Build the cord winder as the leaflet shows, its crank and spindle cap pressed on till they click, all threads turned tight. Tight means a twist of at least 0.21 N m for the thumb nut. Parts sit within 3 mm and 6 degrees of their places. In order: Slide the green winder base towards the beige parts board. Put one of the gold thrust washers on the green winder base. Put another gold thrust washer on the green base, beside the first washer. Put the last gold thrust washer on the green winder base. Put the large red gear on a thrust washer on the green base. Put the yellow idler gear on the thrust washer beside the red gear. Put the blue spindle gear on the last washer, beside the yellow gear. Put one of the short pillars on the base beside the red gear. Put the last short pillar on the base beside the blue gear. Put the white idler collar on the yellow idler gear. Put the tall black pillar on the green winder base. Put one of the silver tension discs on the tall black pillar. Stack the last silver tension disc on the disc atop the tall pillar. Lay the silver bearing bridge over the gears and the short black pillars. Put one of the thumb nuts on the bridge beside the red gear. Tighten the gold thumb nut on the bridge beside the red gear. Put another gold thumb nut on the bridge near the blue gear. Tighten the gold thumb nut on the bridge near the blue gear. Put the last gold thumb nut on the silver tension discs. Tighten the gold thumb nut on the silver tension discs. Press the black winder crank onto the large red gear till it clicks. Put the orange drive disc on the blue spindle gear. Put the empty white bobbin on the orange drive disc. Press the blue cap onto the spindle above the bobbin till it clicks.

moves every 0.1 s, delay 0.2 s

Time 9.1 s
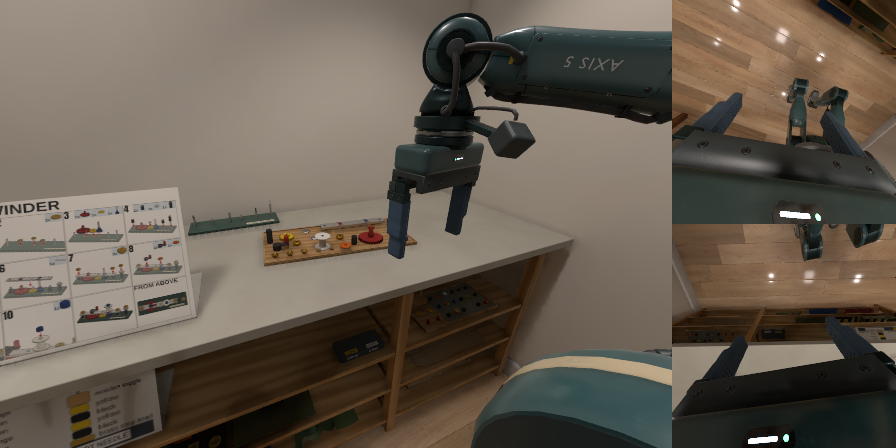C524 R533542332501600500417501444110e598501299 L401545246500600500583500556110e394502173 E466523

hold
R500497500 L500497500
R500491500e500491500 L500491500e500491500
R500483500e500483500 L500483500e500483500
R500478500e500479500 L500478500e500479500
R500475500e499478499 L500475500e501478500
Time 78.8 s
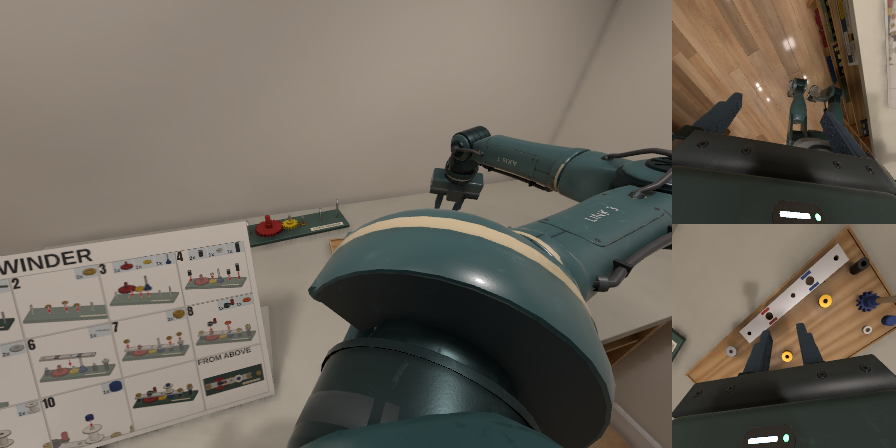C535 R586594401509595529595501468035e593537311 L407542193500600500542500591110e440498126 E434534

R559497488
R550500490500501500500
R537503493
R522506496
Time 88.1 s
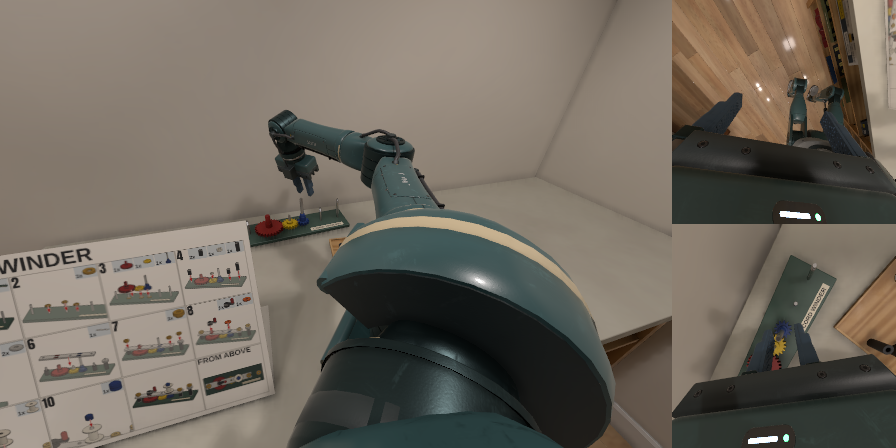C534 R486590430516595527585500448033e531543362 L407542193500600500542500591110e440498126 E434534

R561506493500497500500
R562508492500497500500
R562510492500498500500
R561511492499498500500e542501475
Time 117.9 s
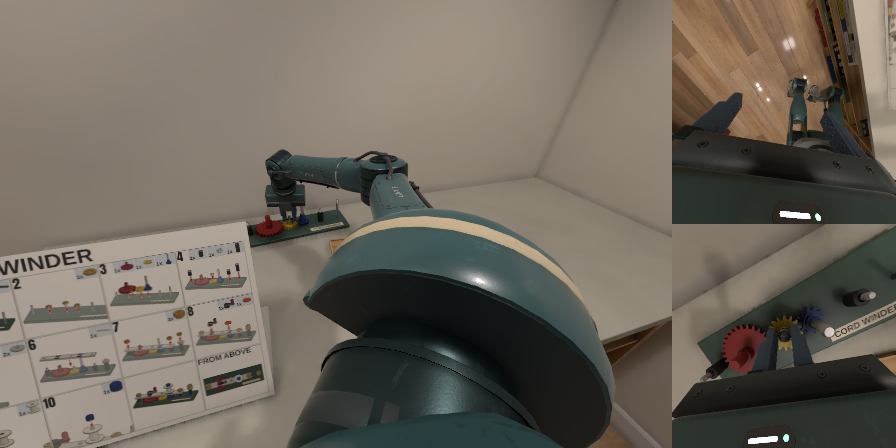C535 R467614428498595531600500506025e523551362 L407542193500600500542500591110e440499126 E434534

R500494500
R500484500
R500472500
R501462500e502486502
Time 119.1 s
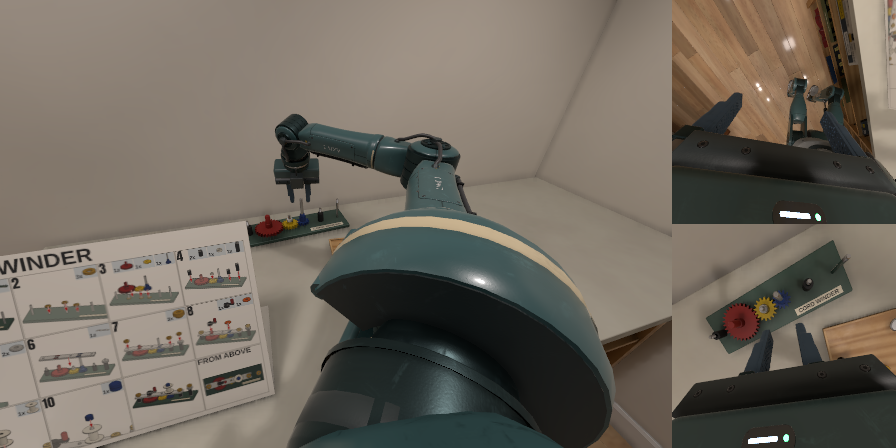C535 R483592412498595532600500507033e548543357 L407542193500600500542500591110e440498126 E434534

R540520460e546493473
R540520461e541494471
R533518467499499500500e532495474
R523518477e520497482
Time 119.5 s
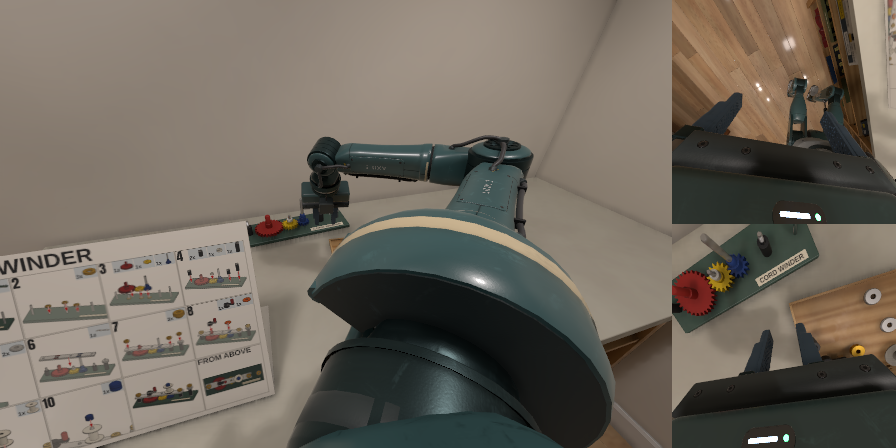C535 R502601392497595532600500508033e568540345 L407542193500600500542500591110e440498126 E434534

R512515488
R505511495
R501507499
hold
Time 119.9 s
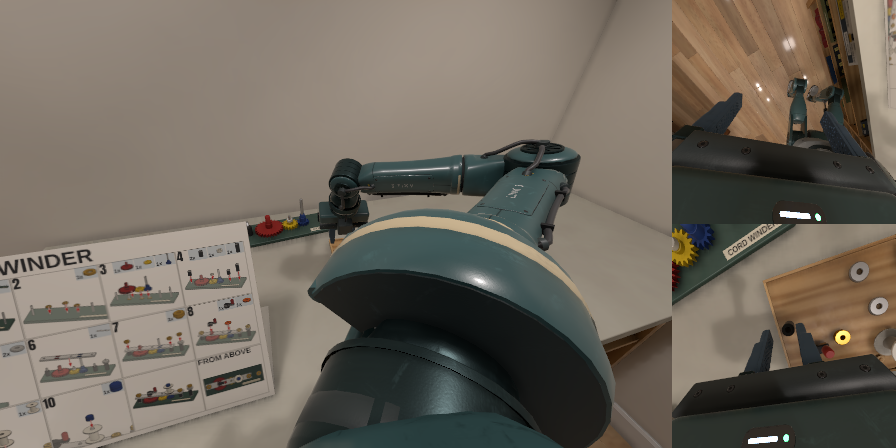C535 R507607387497595531600500509033e574539340 L407542193500600500542500591110e440499126 E434534

hold
R500500500
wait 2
R502504502
R503510504
R502517504
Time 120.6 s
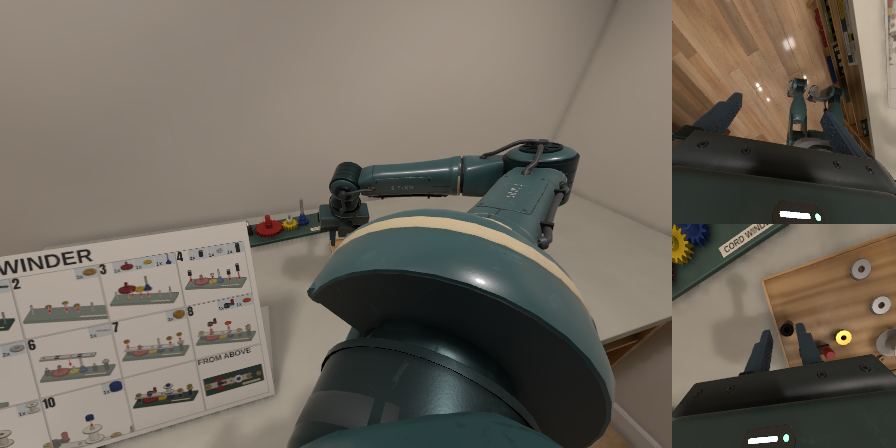C534 R507609387497595531600500509033e574539340 L407542193500600500542500591110e440499126 E434534

R501522502500500500493
R500518501
R500512500500500500480
hold
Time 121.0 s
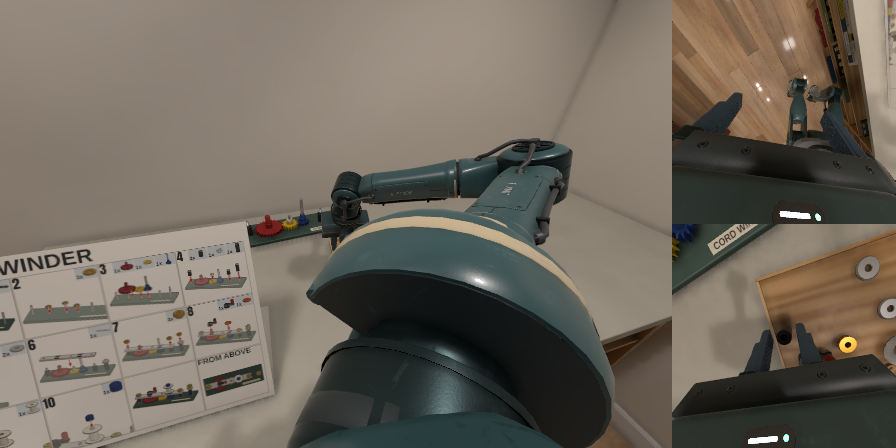C535 R508616388497595531600500509026e572539342 L407542193500600500542500591110e440499126 E434534

hold
hold
R500500500
R500494500
R500485501
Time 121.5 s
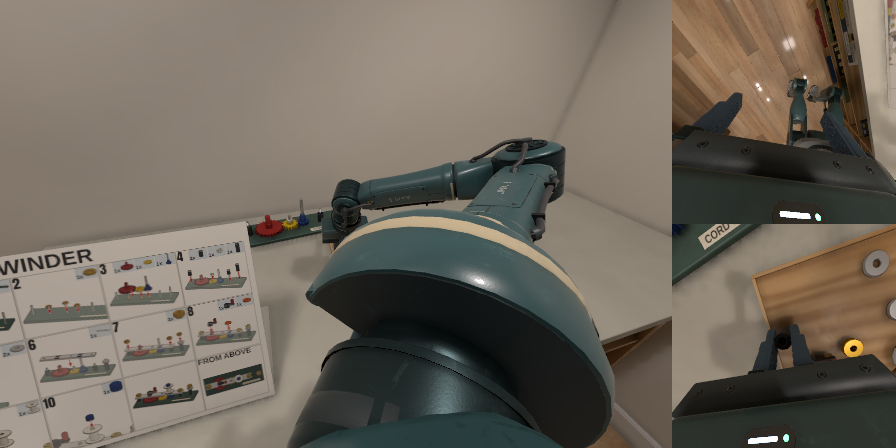C534 R508618388497595531600500509019e572539342 L407542193500600500542500591110e440499126 E434534

R500476504
R500471511
R499473527e495506505
R497477542
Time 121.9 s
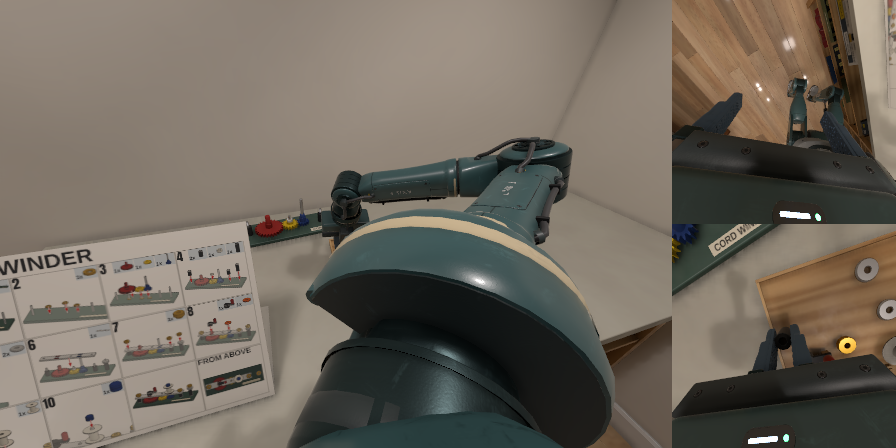C534 R508610390497595531600500509018e573538341 L407542193500600500542500591110e440499126 E434534

R496480553
R495481559
R495481561
R495482560
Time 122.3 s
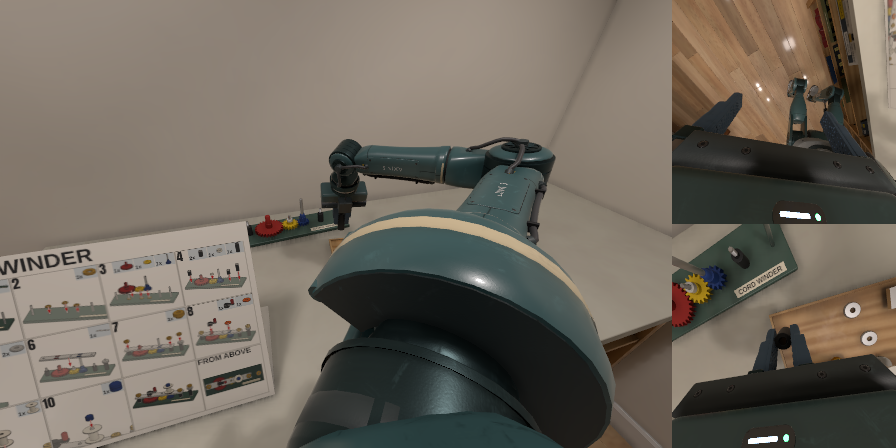C535 R506599413497595530600500509018e564541349 L407542193500600500542500591110e440499126 E434534

R496486554
R497491546501500500500
R498499531
R499506516
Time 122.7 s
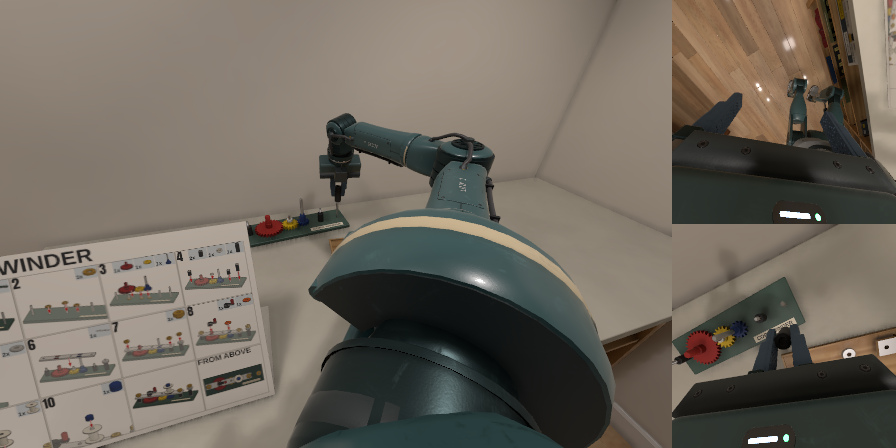C535 R505592435497595530600500509018e547543358 L407542193500600500542500591110e440499126 E434534

R500508506
R500507502500500500500
hold
R500501500
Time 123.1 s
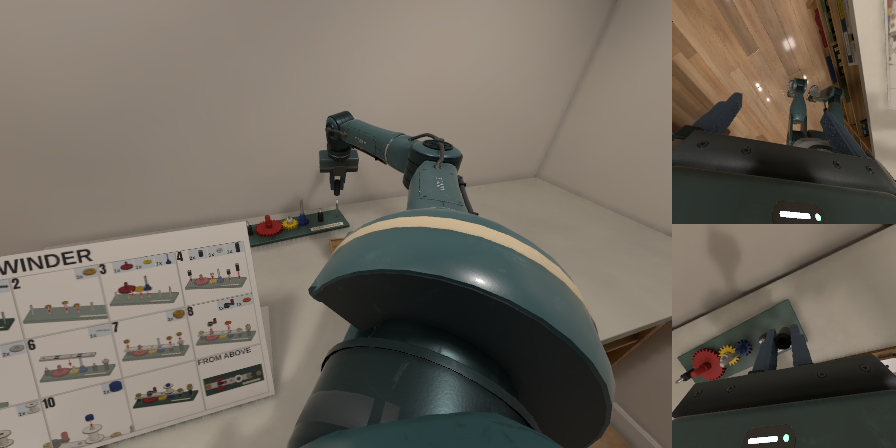C535 R505594441497595531600500509018e542544359 L407542193500600500542500591110e440499126 E434534

hold
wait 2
R501502499
R502504498
R502505499
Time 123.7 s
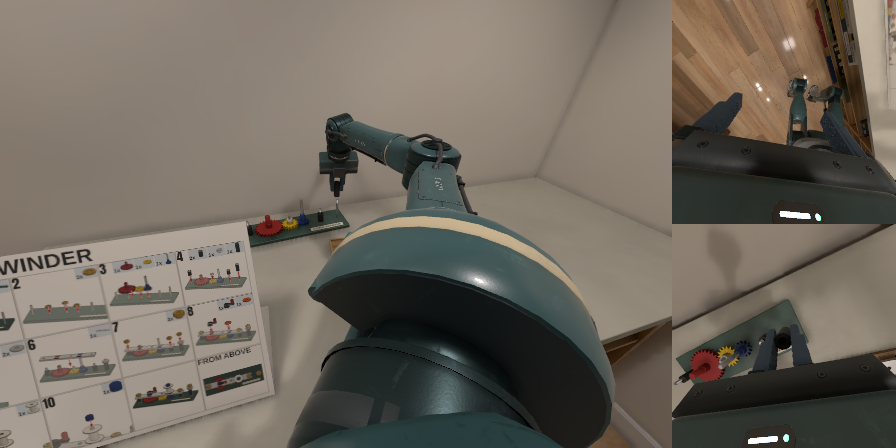C535 R505595441497595531600500509018e543544359 L407542193500600500542500591110e440499126 E434534

R501504500
R500503500
R499504500
R499505500
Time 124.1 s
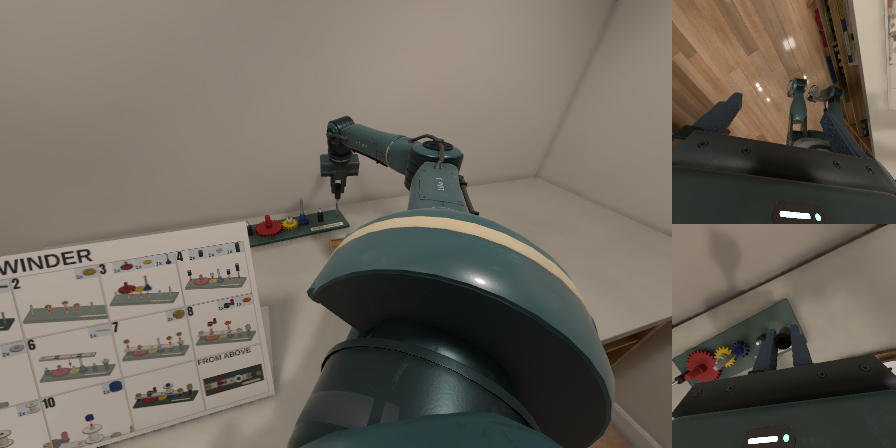C535 R506597441497595531600500509018e543544359 L407542193500600500542500591110e440499126 E434534

R500505499
R500506499
R500508500
R500512500
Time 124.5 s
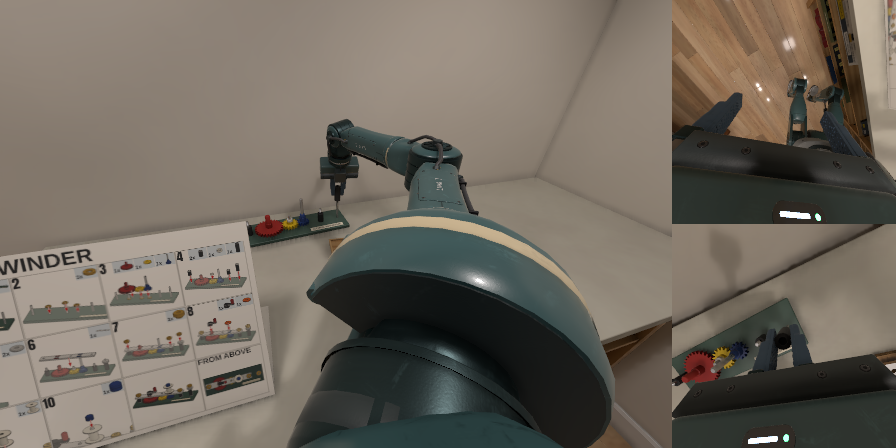C535 R506599441497595531600500509018e543544359 L407542193500600500542500591110e440499126 E434534

R500515500
R500518500
R500520500
R500521500
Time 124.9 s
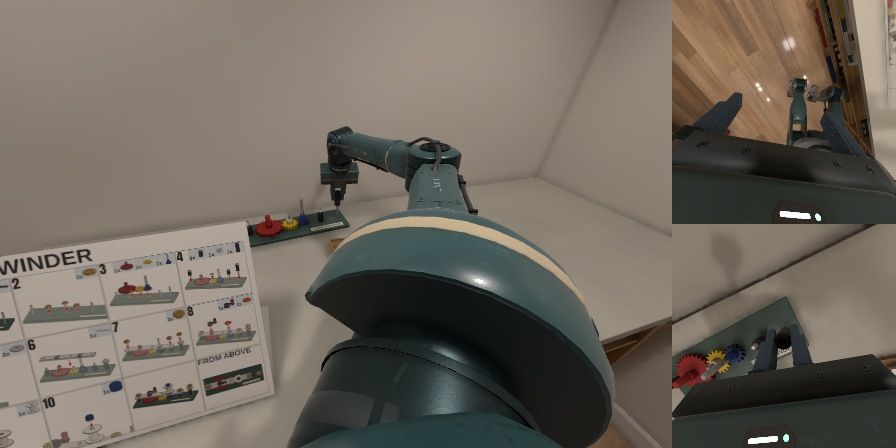C535 R506605441497595531600500509018e543545359 L407542193500600500542500591110e440499126 E434534

R501519500
R500513500
R500507500
R500505500
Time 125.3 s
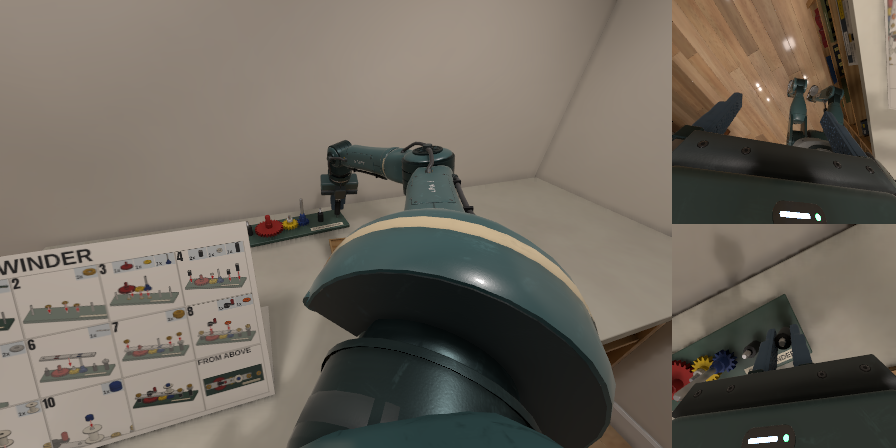C535 R506613441497595531600500509018e542547359 L407542193500600500542500591110e440499126 E434534

R500504500
hold
R500501500
hold
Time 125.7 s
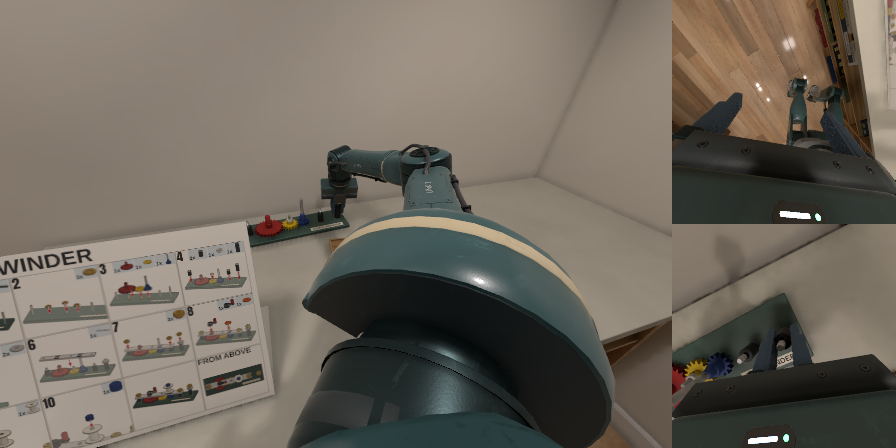C534 R506615441497595531600500509018e541547360 L407542193500600500542500591110e440499126 E434534

hold
R500501500500500500510
R500501500500500500509
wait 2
R500494500
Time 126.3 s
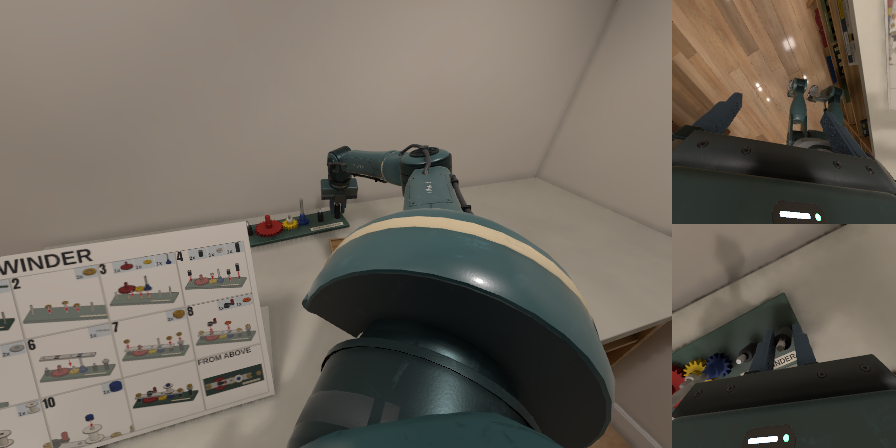C535 R506615441497595531600500509027e541547360 L407542193500600500542500591110e440499126 E434534

R500484500
R501472500
R502462499
R508463494500500500517
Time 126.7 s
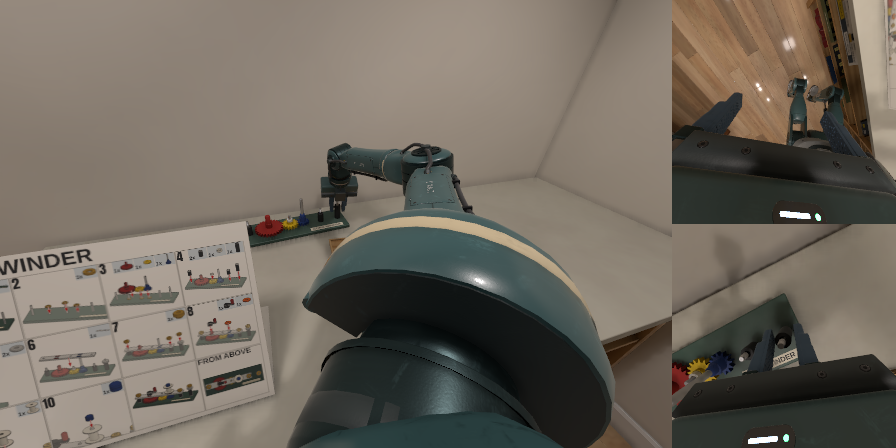C535 R506611441497595531600500509027e543546359 L407542193500600500542500591110e440499126 E434534

R516473485
R527488475e540492483
R535502466e548493476
R540513461500501500500e549493470
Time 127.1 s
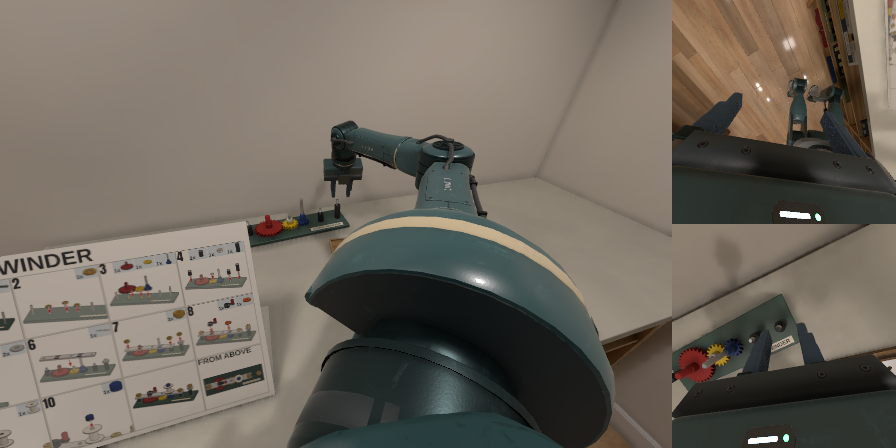C535 R513597434497595531600500509044e554542354 L407542193500600500542500591110e440498126 E434534

R541521459e546492466
R539524461e539493466
R537523463e533494467
R528522472
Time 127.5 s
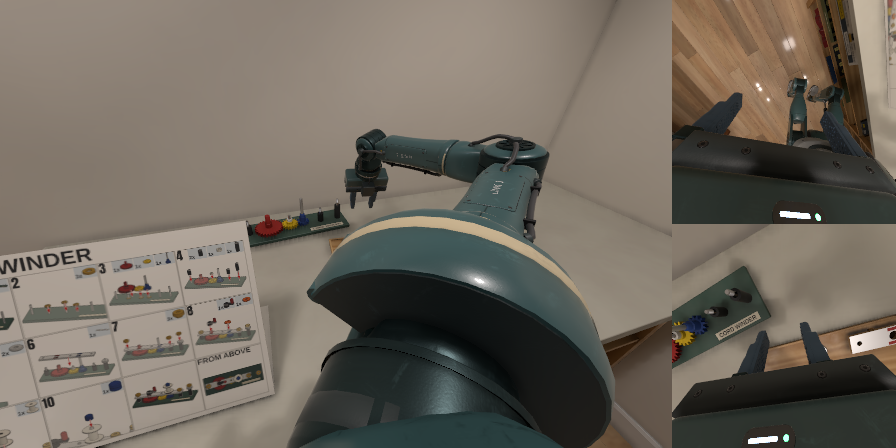C535 R530605416497595532600500508044e574539340 L407542193500600500542500591110e440498126 E434534

R517522483
R507518493
R503513498
R501507499
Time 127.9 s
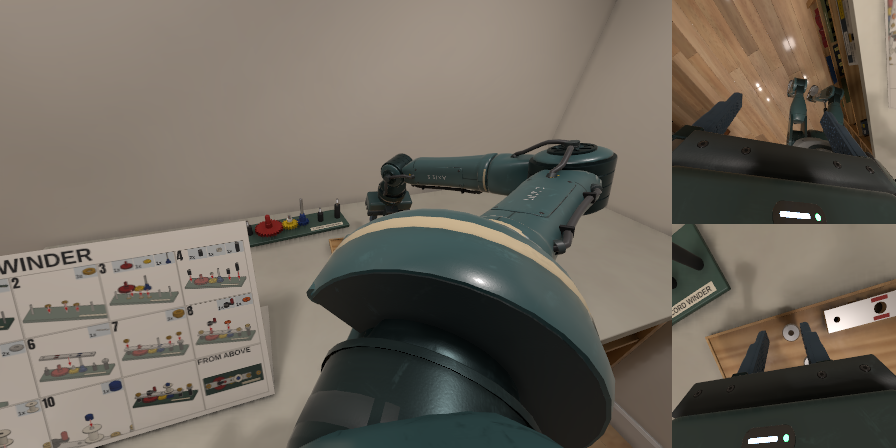C534 R538613408497595531600501508044e580537333 L407542193500600500542500591110e440498126 E434534

R500503500
hold
hold
hold
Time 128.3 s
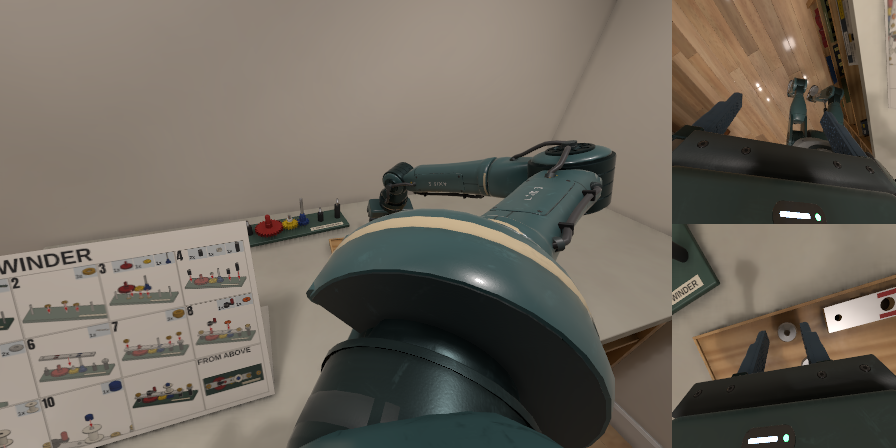C535 R538616407497595531600500508044e580538334 L407542193500600500542500591110e440498126 E434534

hold
R500503500
R501507500
R501511500
R501513500500500500493
R501512500e498504503
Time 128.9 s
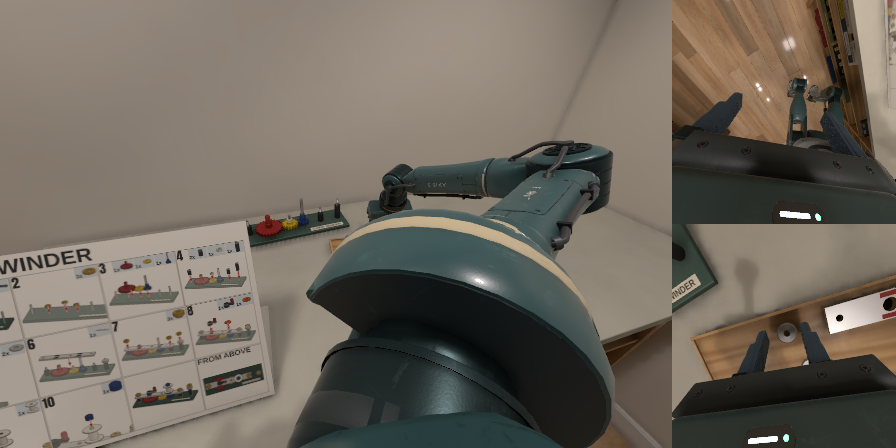C535 R539618407497595531600501508044e579538334 L407542193500600500542500591110e440498126 E434534

R500508499500500500478e500503500
R500504500e500501500
Re500501500
hold
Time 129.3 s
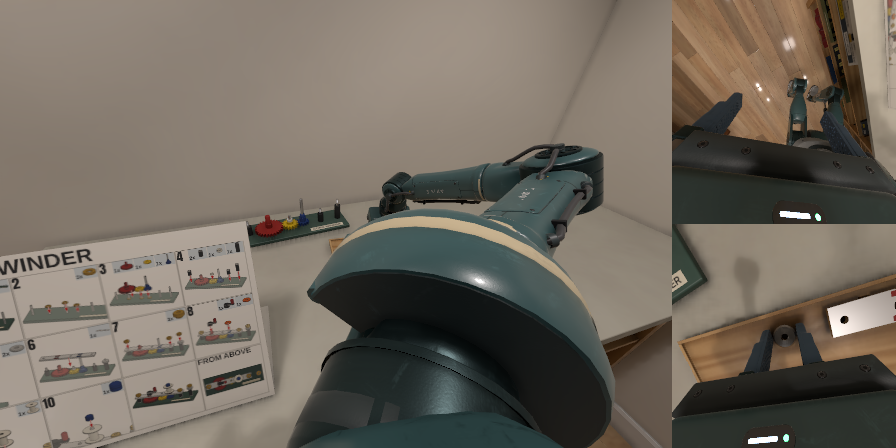C534 R539621407497595531600500508031e579539335 L407542193500600501542499591110e440498127 E434534

R499502500
R500494500
R499483500
R497470502
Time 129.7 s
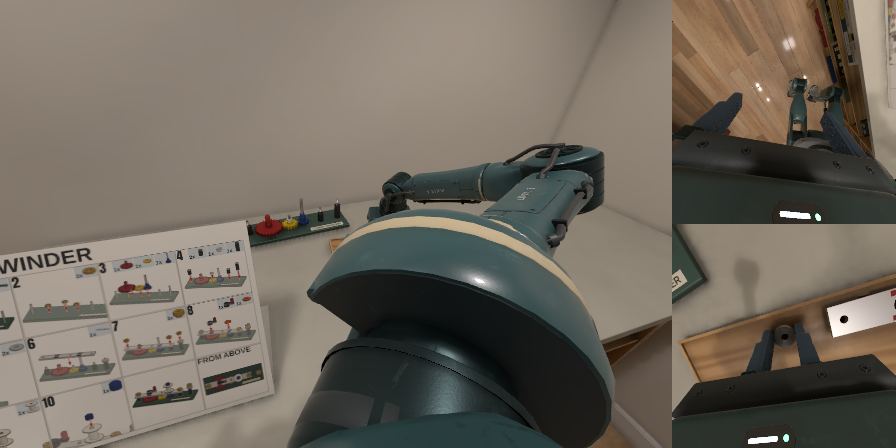C534 R539621407497595531600500508030e579538335 L407542193500600500542500591110e440498126 E434534

R493464506
R483468516
R473475526e480505523
R465479533e471509530
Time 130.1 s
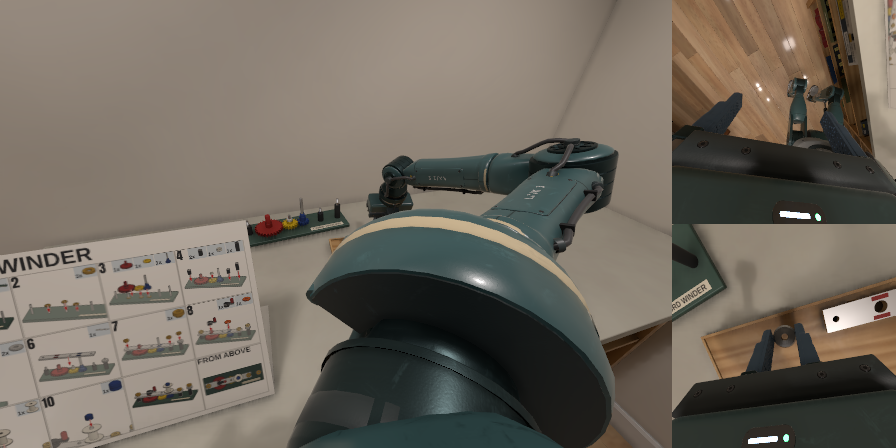C534 R535607411497595531600501508030e578537336 L407542193500600500542500591110e440498127 E434534

R461481537e463508533
R459484539e457509533
R459488539
R464493534
